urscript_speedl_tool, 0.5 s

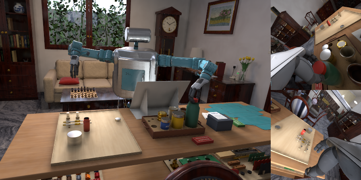R -411 298 1330, 0 100 0, 1 0 -100, 67, tips 16 6 124, 24 87 125, 7 88 126. L 385 363 1106, 1 100 -1, 74 0 67, 38, tips 15 -17 124, 24 -72 125, 7 -69 125. Base. Camera 1391, 2 28 96, 100 -6 0

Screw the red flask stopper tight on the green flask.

speedl(in_tool([0.000, 0.000, 0.000, 0.00, 0.00, 0.00]), a=5) # right
rq_move(77) # right
set_thumb([0.000, 0.000, 0.000]) # right
set_index([0.000, 0.000, 0.000]) # right
set_middle([0.000, 0.000, 0.000]) # right
speedl(in_tool([0.001, 0.001, 0.000, 0.01, 0.01, 0.67]), a=5) # left
rq_move(192) # left
set_thumb([0.000, 0.000, 0.000]) # left
set_index([0.000, 0.000, 0.000]) # left
set_middle([0.000, 0.000, 0.000]) # left
set_base([0.000, 0.000, 0.000])
